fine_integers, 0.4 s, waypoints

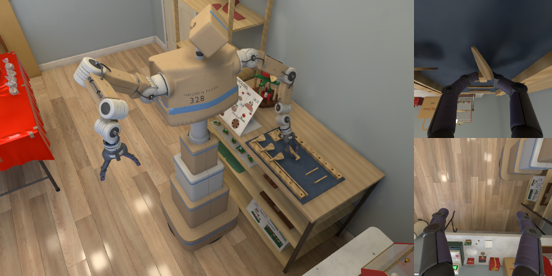R 287 -521 466, 0 0 -100, 0 100 0, 126, tips 0 -74 146, 0 74 147. L 336 495 32, 60 9 -79, -15 99 0, 12, tips 0 15 146, 0 -14 146. Base. Camera 1087 -614 1417, -59 37 -72, 51 86 2
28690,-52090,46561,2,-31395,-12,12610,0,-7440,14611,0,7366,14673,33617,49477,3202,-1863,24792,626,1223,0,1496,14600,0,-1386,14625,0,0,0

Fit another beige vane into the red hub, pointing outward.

28682,-52092,46561,1,-31399,-24,12610,0,-7436,14613,0,7360,14675,33779,49490,5296,-4098,25391,1143,0,0,1035,14421,0,-858,14418,-3,5,0
